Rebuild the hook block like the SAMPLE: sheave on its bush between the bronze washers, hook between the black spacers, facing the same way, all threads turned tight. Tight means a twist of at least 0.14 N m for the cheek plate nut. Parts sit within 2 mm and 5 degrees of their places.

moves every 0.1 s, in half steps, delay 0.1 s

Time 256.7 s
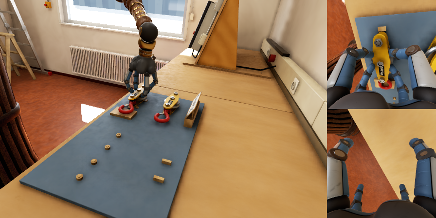C528 R392540249501600499502499400195t500390679i609500679m500609679r391500679e448470335 L477598480489599503591509540055t500539677i537493677m506464677r460505678e439489563

L501492498502500504500
L501492498502500504500
L500492497502500504500
L500492497502502504500
L500494497502500504500
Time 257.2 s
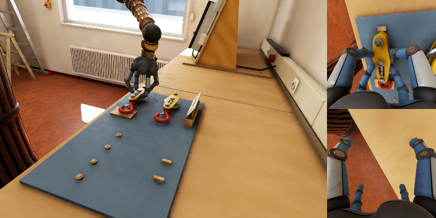C528 R392540249501600499502499400195t500390679i609500679m500609679r391500679e448470335 L478598480484599504591513540055t500539677i537494677m506464677r460505677e441489561

L501494498502500504500
hold
L498492499
L498492499503500500500
hold
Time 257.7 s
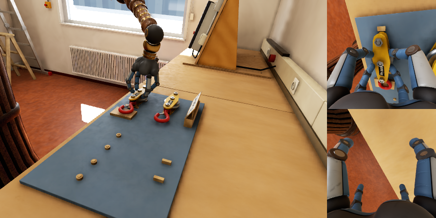C528 R392541249501600499502499400195t500390679i609500679m500609679r391500679e448470335 L478599480481598505590515540055t500539677i537494677m506464677r460505677e442490560

L497502500t500484493i477504488m496524487
Lt500492496i486504493m496515493r516496493
Lt500507500i505504499m496495499r498496499
Lt500517503i518504502m493481502r485496502
Lt500519503i521504502m492478502r482496502
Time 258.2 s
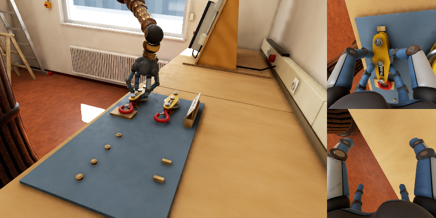C528 R392541249501600499502499400195t500390679i609500679m500609679r391500679e448470335 L478599480482598505590515540056t500539676i537493676m508464677r460504677e442490560

L496500499502500501500t500515502i521505502m494479502r481496502
Lt500505500i508504501m498492501r491499501
L497498500i502503500r498500500
Lt500499500i498501500m501502500r502500500
Lt500499500i498500500
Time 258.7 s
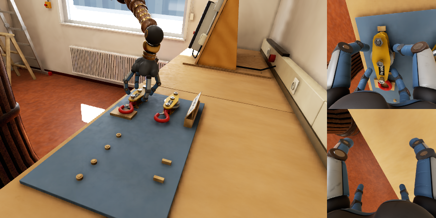C528 R392541249501600499502499400195t500390679i609500679m500609679r391500679e448470335 L478599479481598506590515540096t500558679i558500679m499442679r441500679e443490559

Lr502500500
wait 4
L499498502
hold
hold
hold
L497488500
L497478500
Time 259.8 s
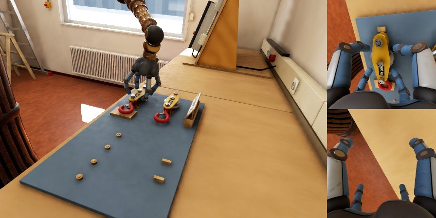C528 R392541249501600499502499400195t500390679i609500679m500609679r391500679e448470335 L478599480481598506590515540094t500557679i557500679m500443679r443500679e443490559

L497474498499498494500
L493474495497498490500
L493474495496496488500
L492474497498494486500
L493474495496496485500
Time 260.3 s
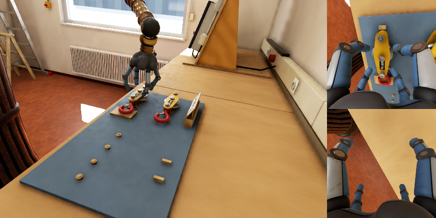C528 R392541249501600499502499400195t500390679i609500679m500609679r391500679e448470335 L477592479489599504590509542094t500557679i557500679m500443679r443500679e440486562

L493476495496496485500
L493480495496496488500
L493484495496498492500
L496490499498498496500
hold
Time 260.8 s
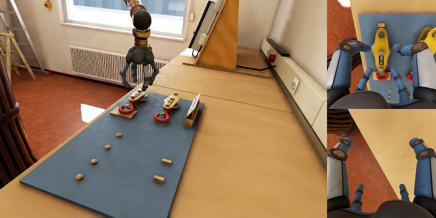C528 R392541249501600499502499400195t500390679i609500679m500609679r391500679e448470335 L477587478500600500589500545094t500557679i557500679m500443679r443500679e435482567

hold
L499502480500504500500t500497500i498500500m500503500r503500500
L501502457500508500500t500492500i492500500m500508500r508500500
L502504431500510500500t500488500i488500500m500512500r512500500
L503506412500512500500t500488500i488500500m500512500r512500500
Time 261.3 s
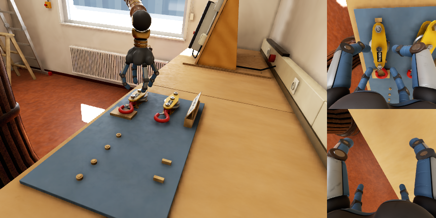C528 R392540249501600499502499400195t500390679i609500679m500609679r391500679e448470335 L477587471500600500591500542085t500552679i553500679m500447679r448500679e438482564

L504506400500514500500t500493500i493500500m500507500r507500500
L505506396498516499500t500494498i492500497m500509497r509500497
L504506393498518499500t500498500i499500500m500502500r502500500
L503506395500516497500i498500499m500503499r503500499
L503508405500514497500t500491497i488500496m500512496r512500496
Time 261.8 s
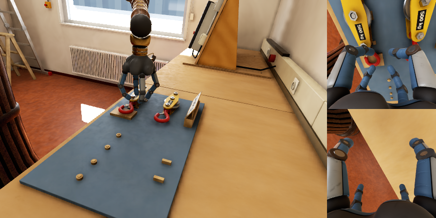C528 R392541249501600499502499400195t500390679i609500679m500609679r391500679e448470335 L479590443499600500596500528062t500541678i542500678m500459678r459500678e455487542

L502514421498512499500t500499501i500500501m500500501r500500501
L500522451498508499500t500499499i499500500m500501500r501500500
L498526482498504499500t500494498i493500498m500508498r508500498
L498516499t500502501i501500502m500498502r498500502
L498504503i502500502m500497502r497500502
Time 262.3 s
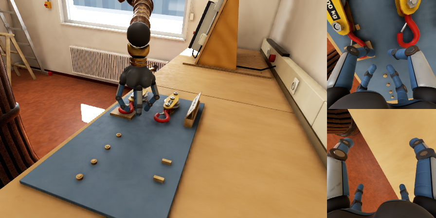C528 R392541248501600499502499400195t500390679i609500679m500609679r391500679e448470335 L480595428500600500598500520049t500535676i535500676m500466676r466500676e463492526

hold
hold
L499516502
L499532502
L499534502
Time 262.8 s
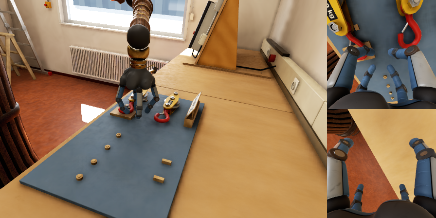C528 R392541248501600499502499400195t500390679i609500679m500609679r391500679e448470335 L480598428500600500598500521059t500540679i539500679m500461679r461500679e463493526

L498524503
L494512505
L489504505
L489500505
L489498505
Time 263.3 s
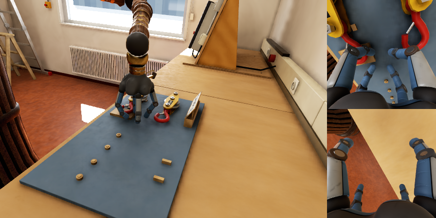C528 R392541249501600499502499400195t500390679i609500679m500609679r391500679e448470335 L479603428500600500598500521059t500540679i539500679m500461679r461500679e463497525

L489498505
L489498505
L492498504
Li502498501
L500500500
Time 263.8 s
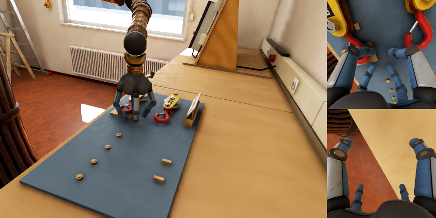C528 R392541248501600499502499400195t500390679i609500679m500609679r391500679e448470335 L477602429500600500598500520059t500540679i538501678m500461679r461500679e463497526

L503500500
Li502498500
hold
L499498502
Li501500500
hold
Li500501500
L496500502
L492500504
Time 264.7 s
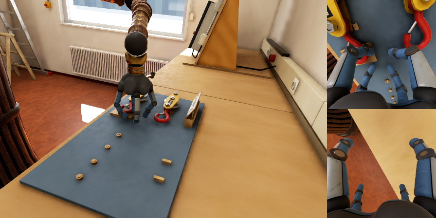C528 R392541249501600499502499400195t500390679i609500679m500609679r391500679e448470335 L478603429500600500598500521059t500540679i540500679m500461679r461500679e463497526

L489498505
L489498505
L492498504i501498501
L495500504
L496500502
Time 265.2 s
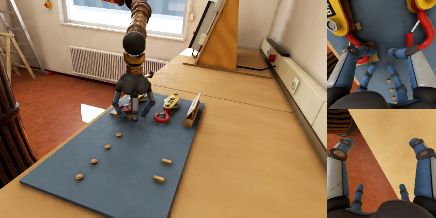C528 R392541248501600499502499400195t500390679i609500679m500609679r391500679e448470335 L476603429500600500598500521059t500540679i539501678m500461679r461500679e463497527

hold
Li502498501
L499494502t500494500i495498500m500506500r506500500
L503482500t500488500i489499500m500511500r512500500
L504464501t500488500i488500500m500512500
L503444502500498500500t500494498i491500497m500509497r509500497
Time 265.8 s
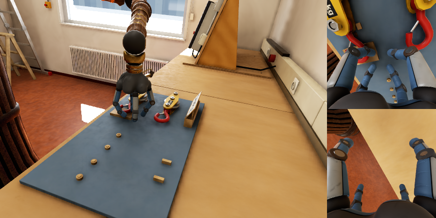C528 R392541249501600499502499400195t500390679i609500679m500609679r391500679e448470335 L476601429500600500598500521050t500535679i535500679m500465679r465500679e463496527

L499442512500490500500t500498500i498500500m500502500r502500500
L494464525500478500500t500496499i495500498m500505498r505500498
L493484534500470500500t500490496i487500494m500513494r514500494
L494494537500468500500t500499500i499500500m500501500r501500500
L492498539500468500500i503500502m500497502r497500502
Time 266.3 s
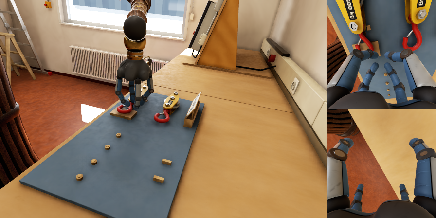C528 R392541248501600499502499400195t500390679i609500679m500609679r391500679e448470335 L476590433501600500594499535028t500524677i524500677m500476677r477500677e461489532

L491500538499470502500
L490500535500470500500
L490498535500468500500
L492498536500468500500
L492498536500468500500
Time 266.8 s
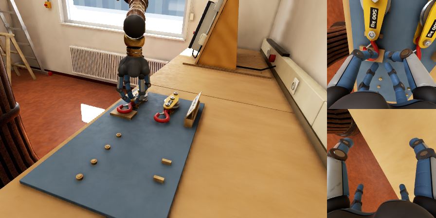C528 R392541249501600499502499400195t500390679i609500679m500609679r391500679e448470335 L474590443501600500579500561033t500526678i526500678m500474679r474500679e456490542

L490498535502470501500
L492500536502470501500
L492500536500470500500
L490498535500468500500
L490498535500470500500
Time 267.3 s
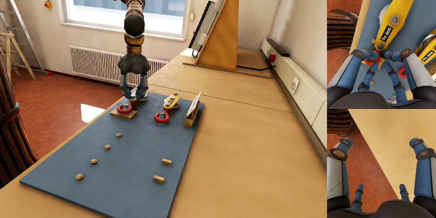C528 R392541249501600499502499400195t500390679i609500679m500609679r391500679e448470335 L473590453500600500557500582033t500526678i526500679m500474679r474500679e450490551

L491498533500472500500
L493498527500476500500
L495498518500484500500
L496498509500492500500
L497500505
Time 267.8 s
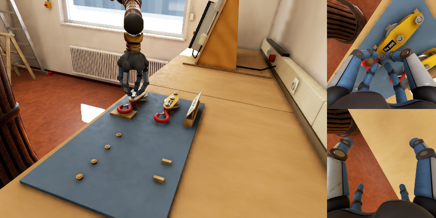C528 R392540249501600499502499400195t500390679i609500679m500609679r391500679e448470335 L471590461500600499536500593033t500526678i526500679m500474679r474500679e444491558

hold
hold
hold
L498510499
L498522499
L498524499
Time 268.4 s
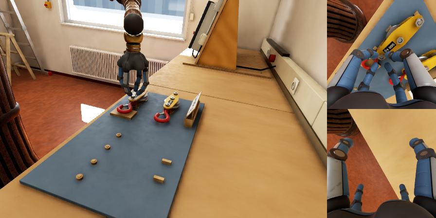C528 R392541249501600499502499400195t500390679i609500679m500609679r391500679e448470335 L471591461500600500535500594033t500526678i526500679m500474679r474500679e444492558

L497518500
L497510500
hold
hold
hold
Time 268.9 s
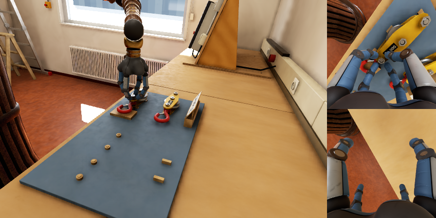C528 R392541249501600499502499400195t500390679i609500679m500609679r391500679e448470335 L471595461500600500535500594033t500526678i526500679m500474679r474500679e444495557

Lt500496500i496500500m500504500r505500500
hold
Lt500496500i495500500m500505500
Lt500496500i495500500m500505500r505500500
Lt500496500i495500500m500505500r505500500
Lt500496500i495500500m500505500r505500500
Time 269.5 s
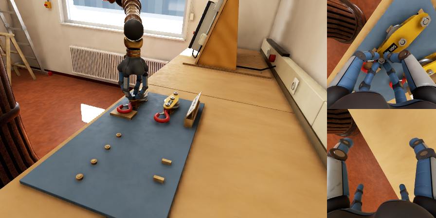C528 R392541249501600499502499400195t500390679i609500679m500609679r391500679e448470335 L471595461500600500535500594022t500521679i521500679m500479679r480500679e444494557

Lt500496500i499500500m500505500r506500500
L497500498t500501500i500500499m500505500r501500499
Lt500501500m500503500
L497500500t500495497i491500496m500506496r508500495
Lt500489495i484500493m500511493r515501493
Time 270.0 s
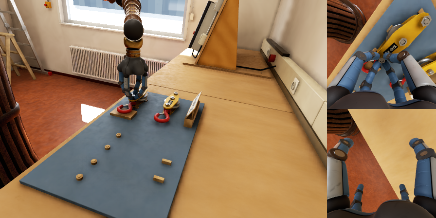C528 R392541249501600499502499400195t500390679i609500679m500609679r391500679e448470335 L471595461500600500535500594017t500521679i521500679m500484680r482500679e444495557

Lt500486493i480500490m500516490r519501490
Lm500516490
Li482501490r518502490
hold
Lr518503490
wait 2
L497498500500540500500
L497498500500580500500
L497498500500594500500
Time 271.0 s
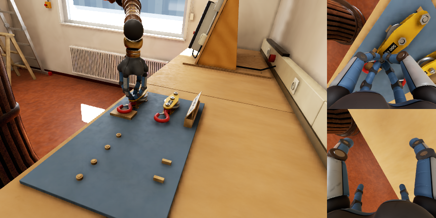C528 R392541249501600499502499400195t500390679i609500679m500609679r391500679e448470335 L471595461500600500546500589014t500518679i518499679m499485678r484499679e444493557

L498498499500594500500t500487493i482502490m502515491
L500496500500594500500
L500496500500594500500
L500498500498596499500r517504490
L500496500498596499500
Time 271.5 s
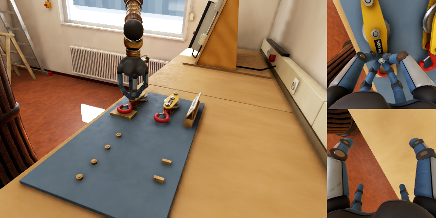C528 R392541249501600499502499400195t500390679i609500679m500609679r391500679e448470335 L471596461500600500598500519014t500518678i518499679m500485678r484499679e447485554

L500496500500594500500
L498498499500594500500
L500496497498594499500
L500496497498596499500
L500496497500596500500
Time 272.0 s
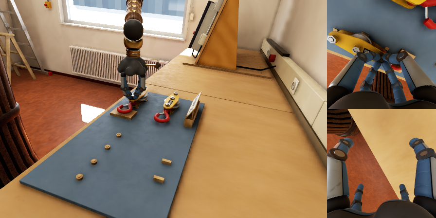C528 R392541249501600499502499400195t500390679i609500679m500609679r391500679e448470335 L471596461500600500575500434014t500518678i518499679m500484678r484499679e449478552

L500496497500594500500
L500496497498594499500
L500496497498596499500
L498496496500596500500
L498496496500594500500
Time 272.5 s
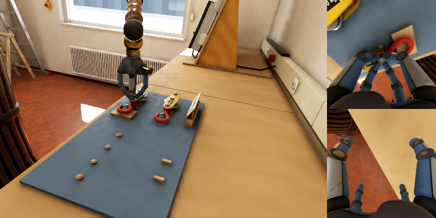C528 R392540249501600499502499400195t500390679i609500679m500609679r391500679e448470335 L471596461500600500493500400014t500518678i518499679m500484678r484499679e450472549

L498496496499594502500
L498496496499594502500
L498496496498596499500
L498496496498596499500
L497496498500594500500
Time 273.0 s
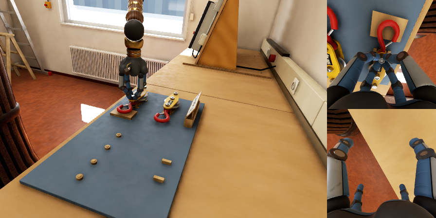C528 R392540249501600499502499400195t500390679i609500679m500609679r391500679e448470335 L471596461500600500417500445014t500518678i518499679m499484678r483499679e451467546

L497496498500594500500i482504490m503515491r518505490
L497496498500592500500
L497496498500562500500
L497496498500524500500
hold
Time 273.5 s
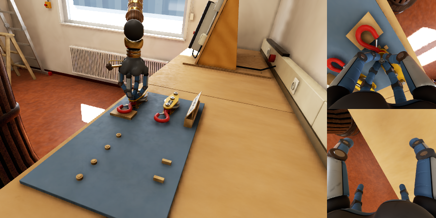C528 R392541249501600499502499400195t500390679i609500679m500609679r391500679e448470335 L471596461500600500402500522014t500518679i518500679m499485678r483500679e452463543

hold
Lt500492495i489502494m502509495r511503494
Lt500499499i498500499m500502499r502501499
Lt500501500i501500500m500499500r499500500
L496496499t500501500i502500500m500498500r499500500
Lt500502500i502500500m500498500r499500500
Li503500499m500498499r498500499
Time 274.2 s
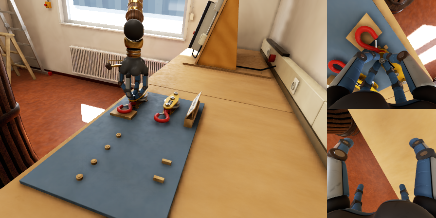C528 R392541249501600499502499400195t500390679i609500679m500609679r391500679e448470335 L471595461500600500403500524018t500520679i519500679m499483679r481499680e452463543

Lt500507500i507500500m501491500r492501499
Lt500505500m501492500r491501498
Lt500504500r493501500
Lm500497501r498500500
hold
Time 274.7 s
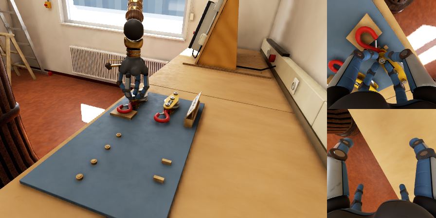C528 R392541249501600499502499400195t500390679i609500679m500609679r391500679e448470335 L471595461500600500403500524032t500526679i526500679m500475678r473500678e452463543

hold
L497498500500460500500
L497498500500422500500
L497500500500408500500
L497500500500406500500
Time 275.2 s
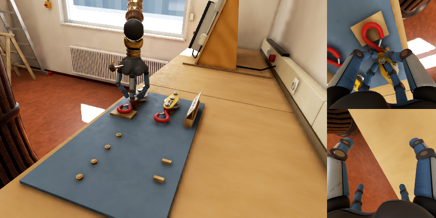C528 R392541249501600499502499400195t500390679i609500679m500609679r391500679e448470335 L471595460500600500401500486033t500526679i527500679m500473679r473500679e452464544

L498498503500408500500
L498498503500408500500
L497500500498408499500
L498500499500408497500
L497498500500408500500
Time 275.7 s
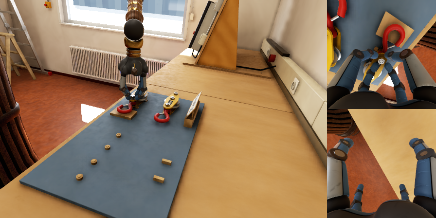C528 R392541249501600499502499400195t500390679i609500679m500609679r391500679e448470335 L471595461500600499449499414033t500526679i527500679m500473679r473500679e451469547

L497498500500406500500
L497498500500406500500
L497498500500408500500
L497500500500408500500
L497500500500408500500
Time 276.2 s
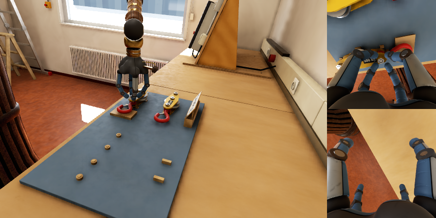C528 R392541249501600499502499400195t500390679i609500679m500609679r391500679e448470335 L471595461500600499536499407033t500526679i527500679m500473679r473500679e450474550

L499498502501408498500
L499498502501408498500
L497500500500408500500
L497500500500408500500
L497500500500406500500
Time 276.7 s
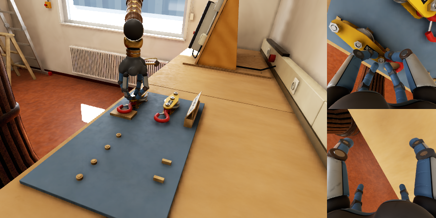C528 R392541249501600499502499400195t500390679i609500679m500609679r391500679e448470335 L471595461500600499595500469033t500526679i527500679m500473679r473500679e448480553

L497498500500406500500
L497498500500414500500
L497500500500448500500
L497500500
hold
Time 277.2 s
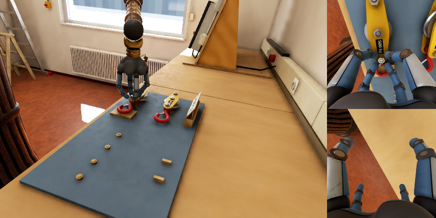C528 R392541249501600499502499400195t500390679i609500679m500609679r391500679e448470335 L471595461500600499593500536033t500526679i527500679m500473679r473500679e446486555

hold
L496498499500500500500t500495500i495500500m500505500r504500500
hold
Lt500495500i495500500m500506500r504500500
L497500500500506500500t500495500i494500500m500506500r505500500
L497500500500540500500t500495500i495500500m500506500r505500500
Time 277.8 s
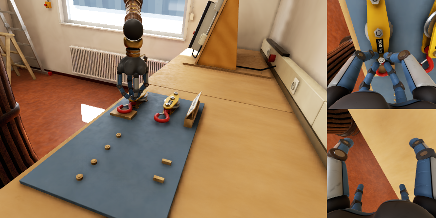C528 R392541249501600499502499400195t500390679i609500679m500609679r391500679e448470335 L471595461500600499593500536024t500522679i522500679m500478679r476500679e446486555

L498500499501576498500t500500499i494500500m500506500r505500500
L498498499501592498500t500501499i499500499m500506499r505500500
L497498500500594500500i499501499m500501499r505500500
L499498502500594500500r505500500
L500498500498594499500r503500500
